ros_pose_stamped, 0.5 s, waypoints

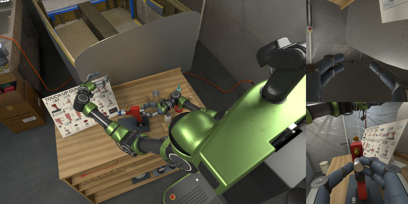R 561 138 1051, 41 91 0, 91 -41 -4, 10, tips 0 -14 144, 12 13 146, -12 15 146. L 792 285 1248, 42 -90 -11, 91 42 -4, 51, tips 0 34 145, 12 -33 146, -12 -34 146. Base. Camera -84 457 2066, 52 -32 -79, -53 -85 -1
right_pose: {position: {x: 0.5614, y: 0.1379, z: 1.0509}, orientation: {x: -0.599, y: -0.374, z: -0.586, w: 0.396}}
right_gripper: {position: 0.0102}
right_thumb: {thumb_x: 0.0000, thumb_y: -0.0135, thumb_z: 0.1442}
right_index: {index_x: 0.0115, index_y: 0.0128, index_z: 0.1456}
right_middle: {middle_x: -0.0115, middle_y: 0.0147, middle_z: 0.1458}
left_pose: {position: {x: 0.7918, y: 0.2848, z: 1.2483}, orientation: {x: 0.389, y: 0.635, z: -0.371, w: 0.556}}
left_gripper: {position: 0.0506}
left_thumb: {thumb_x: 0.0000, thumb_y: 0.0341, thumb_z: 0.1450}
left_index: {index_x: 0.0115, index_y: -0.0333, index_z: 0.1463}
left_middle: {middle_x: -0.0115, middle_y: -0.0337, middle_z: 0.1463}
base: {forward: 0.0000, left: 0.0000, turn_left: 0.000}

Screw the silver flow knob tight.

right_pose: {position: {x: 0.5609, y: 0.1375, z: 1.0492}, orientation: {x: -0.503, y: -0.495, z: -0.661, w: 0.254}}
right_gripper: {position: 0.0153}
right_thumb: {thumb_x: 0.0000, thumb_y: -0.0169, thumb_z: 0.1446}
right_index: {index_x: 0.0115, index_y: 0.0162, index_z: 0.1459}
right_middle: {middle_x: -0.0115, middle_y: 0.0177, middle_z: 0.1460}
left_pose: {position: {x: 0.7918, y: 0.2847, z: 1.2483}, orientation: {x: 0.389, y: 0.635, z: -0.371, w: 0.556}}
left_gripper: {position: 0.0505}
left_thumb: {thumb_x: 0.0000, thumb_y: 0.0338, thumb_z: 0.1450}
left_index: {index_x: 0.0115, index_y: -0.0337, index_z: 0.1463}
left_middle: {middle_x: -0.0115, middle_y: -0.0334, middle_z: 0.1464}
